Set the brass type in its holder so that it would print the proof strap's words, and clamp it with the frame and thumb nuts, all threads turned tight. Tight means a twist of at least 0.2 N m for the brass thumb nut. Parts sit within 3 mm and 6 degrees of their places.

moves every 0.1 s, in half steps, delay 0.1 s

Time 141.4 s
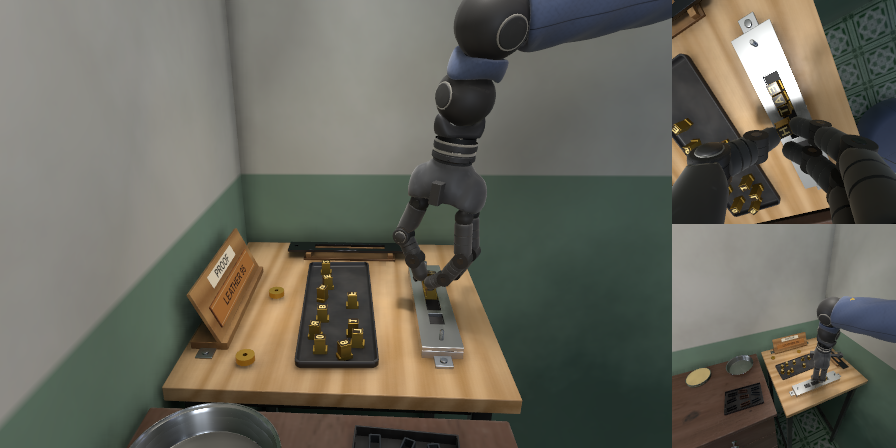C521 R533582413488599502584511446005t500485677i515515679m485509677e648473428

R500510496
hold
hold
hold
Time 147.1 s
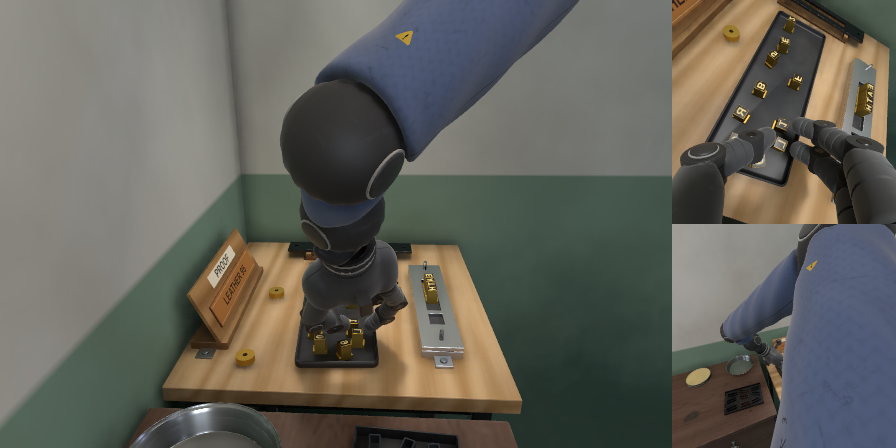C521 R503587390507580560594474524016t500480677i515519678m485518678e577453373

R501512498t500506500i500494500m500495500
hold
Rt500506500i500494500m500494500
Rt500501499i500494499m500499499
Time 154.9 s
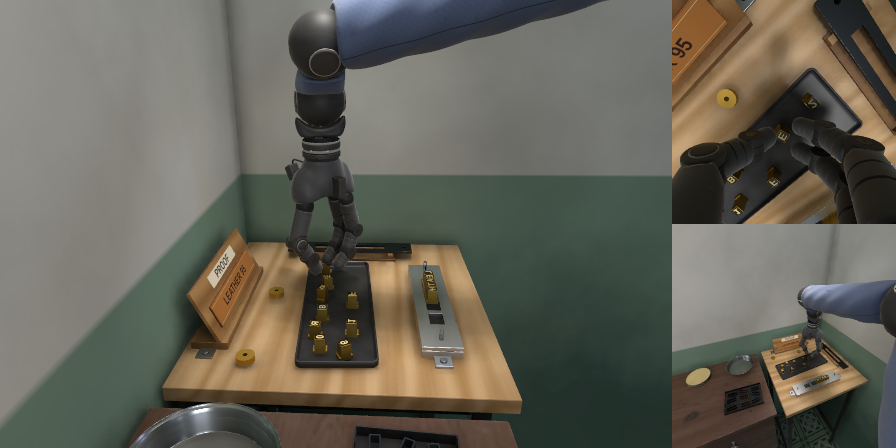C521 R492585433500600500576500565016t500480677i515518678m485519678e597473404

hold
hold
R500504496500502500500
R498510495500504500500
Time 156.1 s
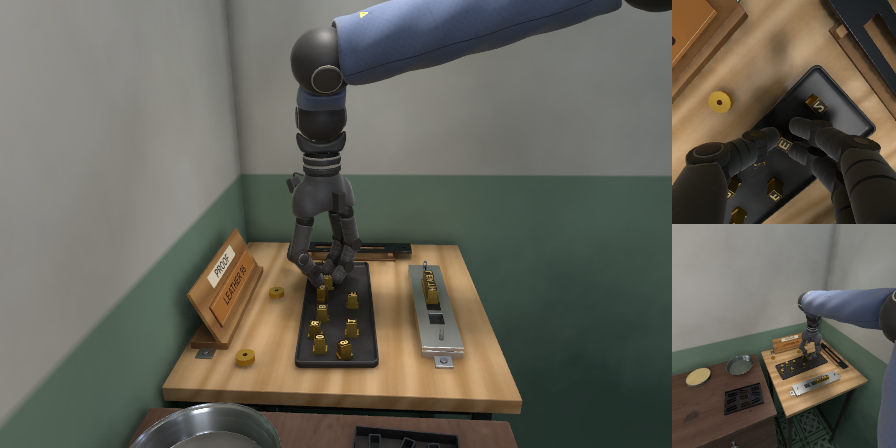C521 R491591432500600500577500564009t500484677i515515678m485515679e596476405

R501498498i500496500
Ri500495500
Ri500495500
Ri500500499m500498499
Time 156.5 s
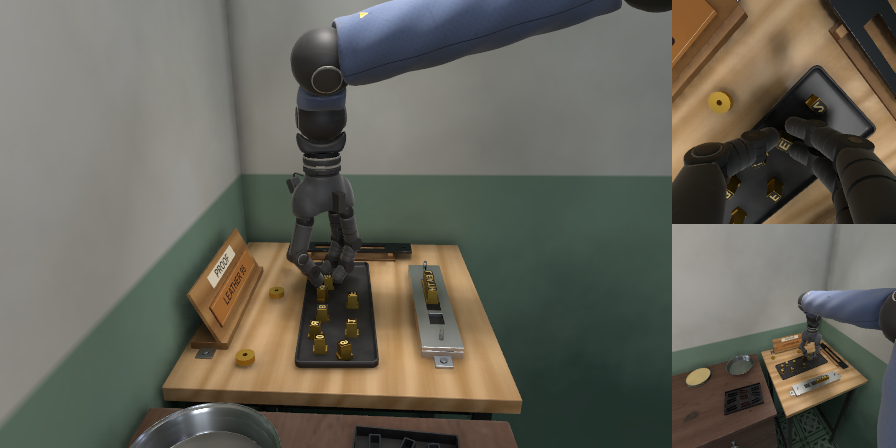C521 R491591433500600500577500564007t500483676i515509678m485516678e596476405

Rt500503499i500500499m500496499
R499494497i500500499
R499484497
R502470496t500503499
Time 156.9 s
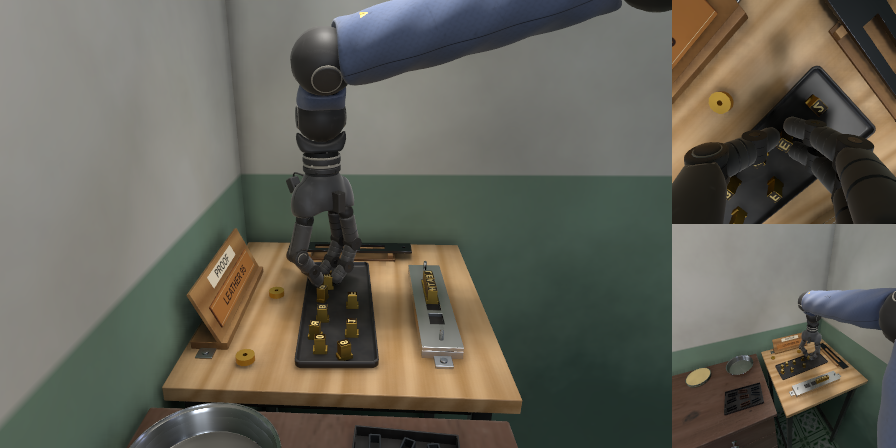C521 R491590433500600500577500564006t500484676i515509677m485515678e596476405

R502458496500502500500
R503454497501504498500
R507466494501514498500
R511478490501528498500
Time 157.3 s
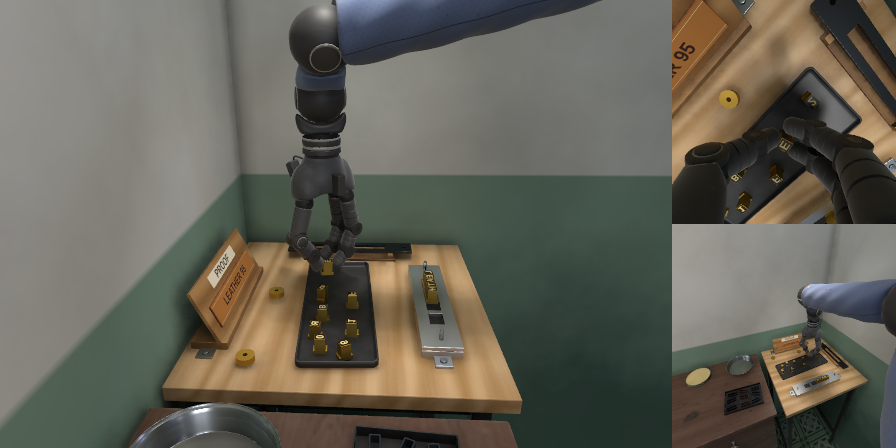C521 R492582432500600500580500560005t500485676i515509677m485516678e597472404

R521492487499546497500
R528496482499562497500
R534498478501576498500
R539496476502586496500
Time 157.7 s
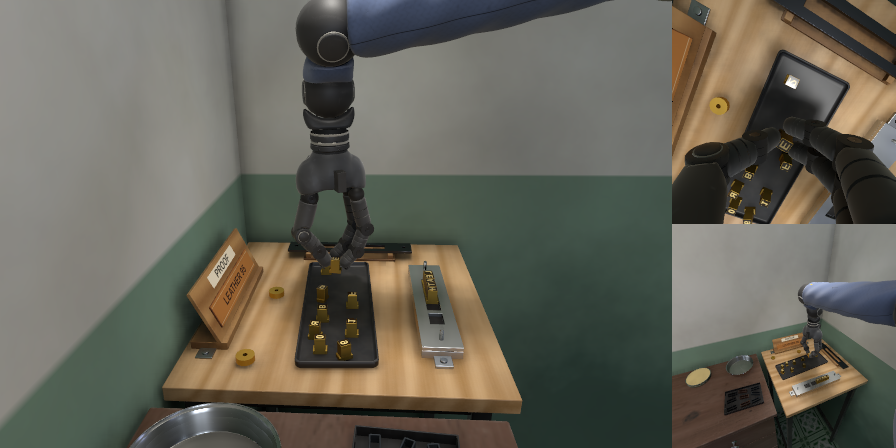C521 R496581430501600500596499528005t500485676i515509677m485516678e601473407

R542496475502590496500
R540498474502594496500e527520523
R539498476502594496500
R539496476502592496500
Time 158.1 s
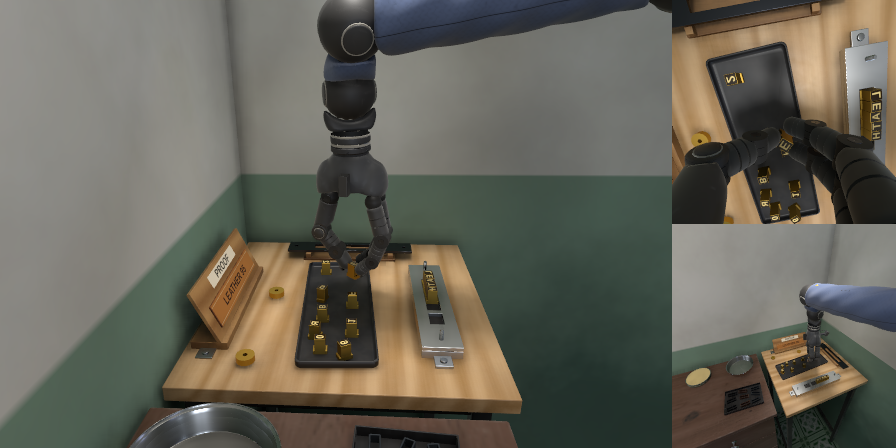C521 R505581425503600500593497462005t500485676i515509677m485516678e609476414

R539496476502590495500
R539496476504590495500e521514516
R537498475504588495500e521504512
R539496476504590495500e522498510
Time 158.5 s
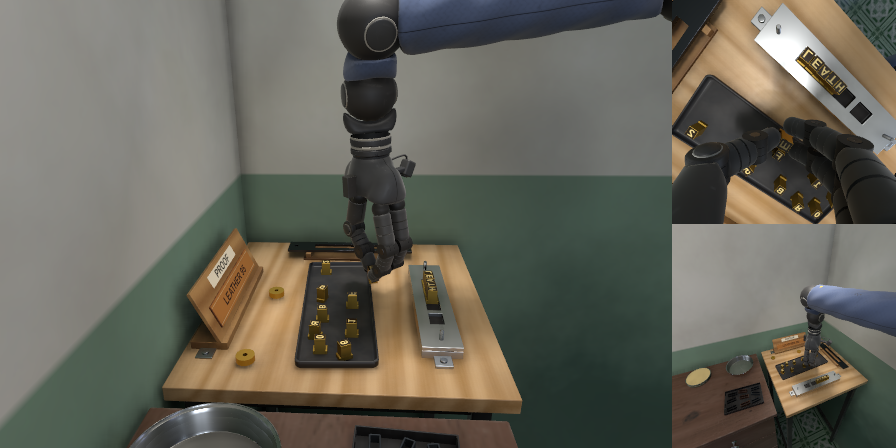C521 R514581420505600500542498409005t500485676i515509677m485516678e617479419

R539496476504590495500e523494508
R539496476506590496500e523494508
R539498476506588496500e520500509
R537498477506586496500e521496507
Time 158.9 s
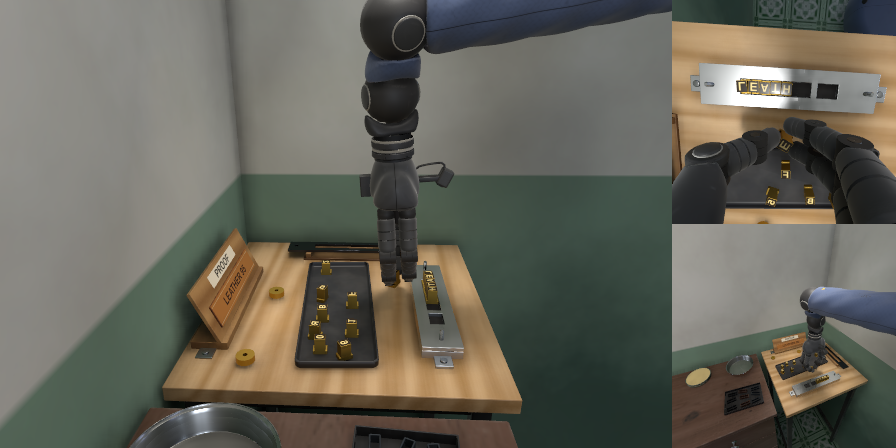C521 R522581416507600500485501401005t500485676i515509677m485516678e622477421

R537496477506584496500e518490504
R537496477506582496500e516464494
R534494478506580496500e513438482
R529494480506568496500e507434475
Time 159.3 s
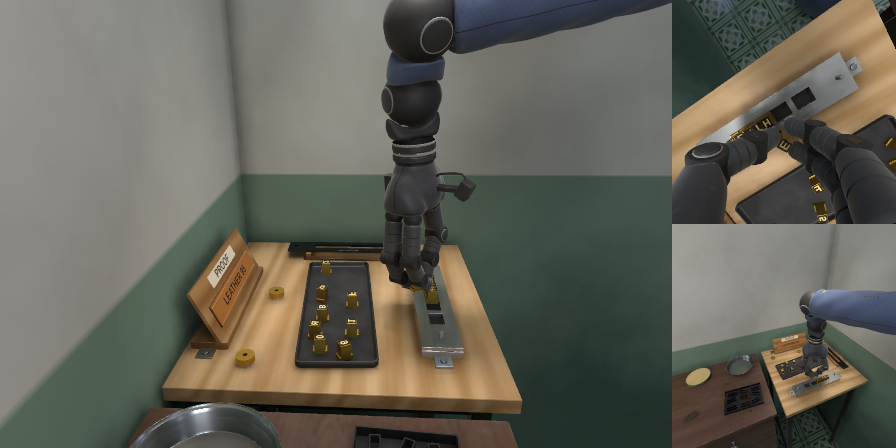C521 R530582412510600500431507428005t500485676i515509677m485516678e627473421

R523496484503552497500e506456483
R515504491503534499500e504486495
R509512495500518500500
R503516497500506500500
